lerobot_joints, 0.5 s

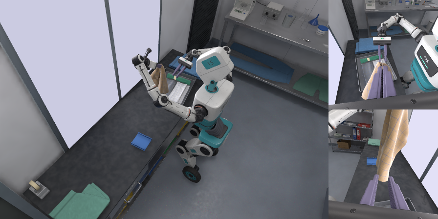R joints 113 62 -102 114 -28 43 125, 422 -47 295, 7 91 -41, 100 -7 0, 27. L joints 128 34 -85 45 152 -110 -42, 453 158 518, -12 -77 -63, -99 3 15, 2. Torso joints 253. Base. Camera -290 1231 1639, 33 -53 -78, -81 -58 6
{"right_j1.pos": 112.9, "right_j2.pos": 61.5, "right_j3.pos": -101.8, "right_j4.pos": 113.9, "right_j5.pos": -28.1, "right_j6.pos": 43.0, "right_j7.pos": 124.9, "right_grip.pos": 21, "left_j1.pos": 128.1, "left_j2.pos": 33.7, "left_j3.pos": -85.4, "left_j4.pos": 45.4, "left_j5.pos": 151.6, "left_j6.pos": -110.1, "left_j7.pos": -42.4, "left_grip.pos": 2, "t1.pos": 253.1, "forward.pos": 0.0, "left.pos": 0.0, "turn_left.pos": 0.0}

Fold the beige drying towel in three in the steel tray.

{"right_j1.pos": 112.9, "right_j2.pos": 61.6, "right_j3.pos": -101.8, "right_j4.pos": 113.9, "right_j5.pos": -28.1, "right_j6.pos": 43.0, "right_j7.pos": 124.9, "right_grip.pos": 21, "left_j1.pos": 126.5, "left_j2.pos": 36.2, "left_j3.pos": -84.5, "left_j4.pos": 48.7, "left_j5.pos": 152.2, "left_j6.pos": -108.3, "left_j7.pos": -24.1, "left_grip.pos": 0, "t1.pos": 252.9, "forward.pos": -0.1, "left.pos": 0.0, "turn_left.pos": 0.0}
